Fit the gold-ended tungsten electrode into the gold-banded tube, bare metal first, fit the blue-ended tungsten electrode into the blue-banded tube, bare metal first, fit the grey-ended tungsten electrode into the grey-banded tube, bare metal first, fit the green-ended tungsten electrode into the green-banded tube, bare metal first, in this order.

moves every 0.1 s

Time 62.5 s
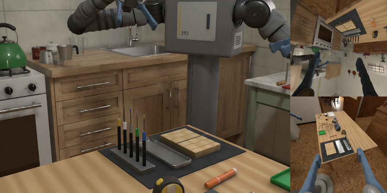C516 R494519559524561424409487461124e422523652 L602535513410543509487495401124e674568561

L500500500500500500460
L491502496498504499460
L478506490494509498460
L462510484489515497500
L452513479484518496460e492479461
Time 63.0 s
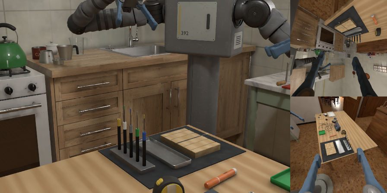C516 R494519559523561424409487461124e422523652 L594537510413546516477489403085e674565557

L444515476480520495460e488474455
L440517473476521494460e482471450
L435518471472523494460e476470448
L431519468468523495460e467472447
L428520466464524495460e459475449
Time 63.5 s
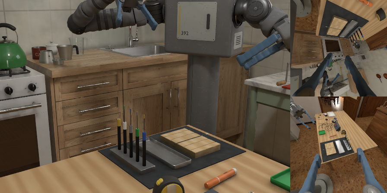C516 R494519559523561424409487461124e422523652 L570543499423559523448462424044e666554538

L426521464460525495469e451479452
L424522463457526495500e445481455
L423522462454528494500e441483460
L423521462452529494500e440483465
L425520463451530492500e440483470
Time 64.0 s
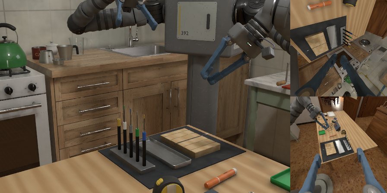C516 R494519559523561424409487461124e422523652 L540552485435575510425438479013e645546520

L429518465451531491500e443482475
L434517468452531490500e449477478
L440515470454531489500e459469480
L445513473456530488500e466461482
L451512476459529487500e470457484
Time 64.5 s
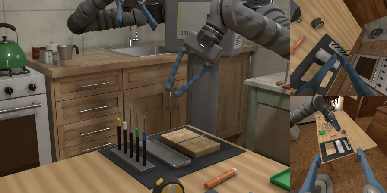C516 R494519559523561424409487461124e422523652 L516559473446583486423457547013e626536511

L456511478462528487500e473456486
L462509481465526487500e475458489
L468506482469524488500e477461492
L477504486476518490500e482470495
L486502491485511494500e489481497
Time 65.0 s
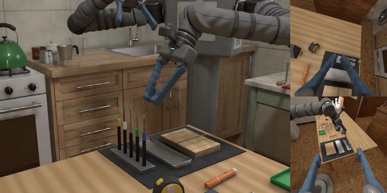C516 R494519559523561424409487461124e422523652 L503562466452581467439496580013e616520507

hold
hold
hold
hold
L499500500
L496506499e497498500
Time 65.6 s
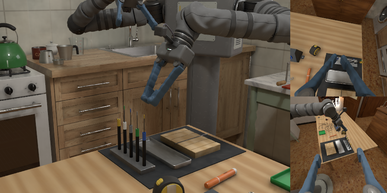C516 R494519559524561424409487461124e422523652 L502562465452580465441500581013e615518506

L493514497e494497500
L490527496e491497500
L490537495e490498500
L492540496e491500500
L496537498e494504501
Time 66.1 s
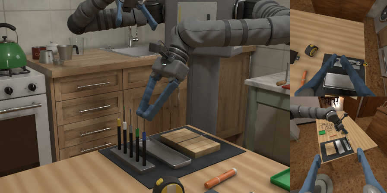C516 R494519559523561424409487461124e422523652 L498574464452581465441500581013e612517506

L498527499
L500517500
hold
hold
hold
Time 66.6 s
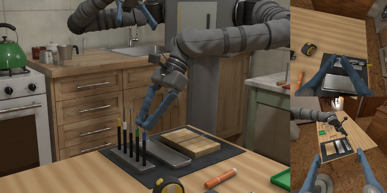C516 R494519559524561424409487461124e422523652 L498579464452580465441500581013e611519506

L500501500500500500487
hold
hold
hold
hold
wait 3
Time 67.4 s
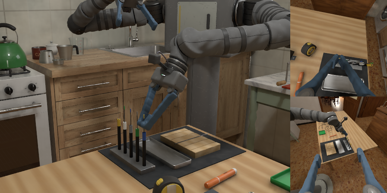C516 R494519559524561424409487461124e422523652 L498579464452580465441500581001e611519507

L500492500
L500483500
L500469499
L501457500
L500445500
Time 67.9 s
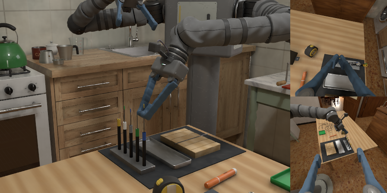C516 R494519559524561424409487461124e422523652 L498570464452580465441500581001e611515506

L500438500
L499437500
L499444502
L496460515
L492477528
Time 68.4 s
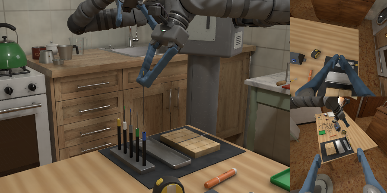C516 R494519559524561424409487461124e422523652 L498549466452580465441500581001e611503506

L488490539
L485496544
L477501548
L469506550
L463511545e464504503
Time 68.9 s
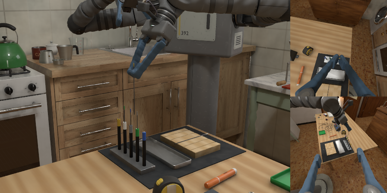C516 R494519559524561424409487461124e422523652 L490548483452580465441500581001e606500507

L462513535
L469514522
L477513511
L487509504
L493504501500501501500
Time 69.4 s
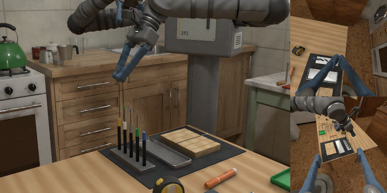C516 R494519559524561424409487461124e422523652 L480553490452581465441500581001e595502508

hold
L499500500
hold
hold
L501502500
L501504499
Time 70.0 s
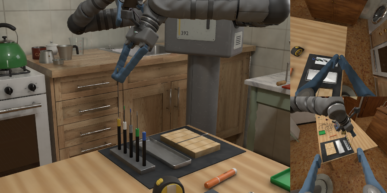C516 R494519559524561424409487461124e422523652 L479553491451580466442500581001e595503508

L501509499
L501514500
L500524500
L500533500
L500543500
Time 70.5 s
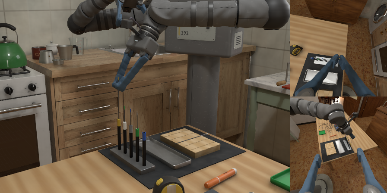C516 R494519559524561424409487461124e422523652 L479561490452580466442500581001e595506508

L500549500
L500548500
L500542500
L500531500
L500521501500500500510
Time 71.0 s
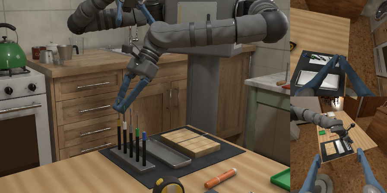C516 R494519559524561424409487461124e422523652 L479577490451580466442500581001e594516508

L500511501500500500507
L500506501
hold
hold
hold
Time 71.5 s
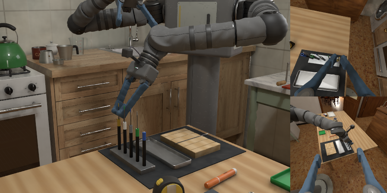C516 R494519559524561424409487461124e422523652 L479580490451580466442500581013e594517508

hold
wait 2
L501492500
L503483501
L505469501e505484498
L508460500e508479497
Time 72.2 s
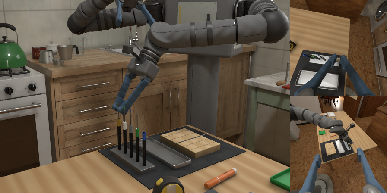C516 R494519559524561424409487461124e422523652 L480576491451580466442500582013e595515508

L514457491e514478497
L520463480501500499500e520480496
L524478470e523489496
L524494466
L519507471
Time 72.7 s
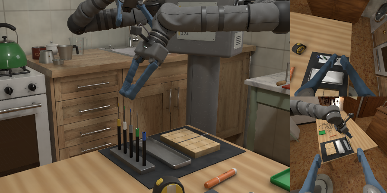C516 R494519559524561424409487461124e422523652 L487563483452581466442500581013e602509507

L513513480
L507511490
L504507495
hold
hold
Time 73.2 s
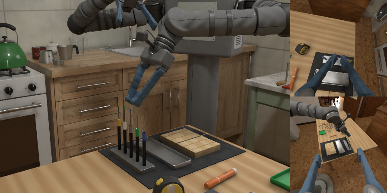C516 R494519559524561424409487461124e422523652 L491567478452581466442500581013e606511506

hold
hold
L497505498
L494510497
L494520497
L495527497
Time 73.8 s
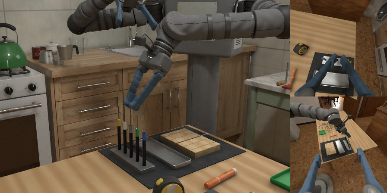C516 R494519559524561424409487461124e422523652 L489570477452581466442500581013e604512506

L498529498
L499527499
L499519500
L500512500
hold
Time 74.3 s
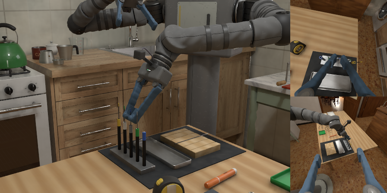C516 R494519559524561424409487461124e422523652 L489579477452581466442500581013e603517507

hold
hold
L500500500500500500487
hold
hold
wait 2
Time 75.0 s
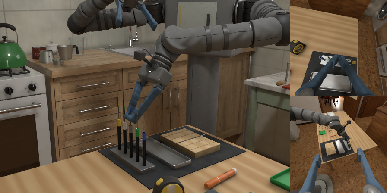C516 R494519559524561424409487461124e422523652 L489579477452581466442500581001e603518507

hold
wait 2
L500493500
L500485500
L500471500
L500460500
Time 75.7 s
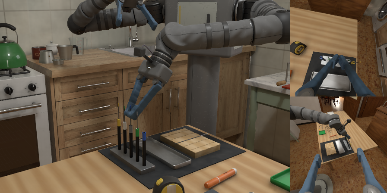C516 R494519559524561424409487461124e422523652 L489576477452581466442500581001e603516507

L500448500
L500441500
L500438500e499468501
L503442498e501471501
L519458489e516481500
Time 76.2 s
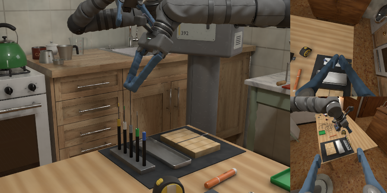C516 R494519559524561424409487461124e422523652 L489554477452581466442500581001e604504507

L536476478
L537497468
L526509465500500500500
L510515471
L500514479
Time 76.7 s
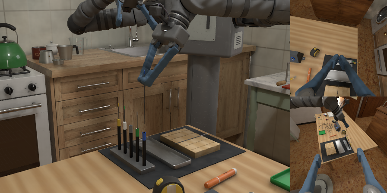C516 R494519559524561424409487461124e422523652 L499551466452581467442499582001e612503506

L497510488
hold
hold
hold
hold
L501501500
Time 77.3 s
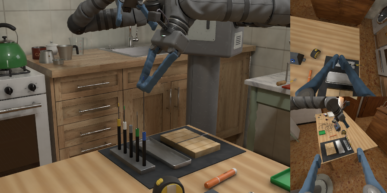C516 R494519559524561424409487461124e422523652 L498553464452581466442500581001e611505506

L501503501
L501507501
L500513501
L500523500
L500534500
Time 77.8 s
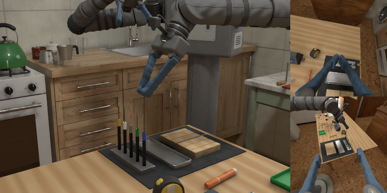C516 R494519559524561424409487461124e422523652 L498558464452581466442500581001e611506506

L500544500
L500549500
L500548500
L500542500
L500531499
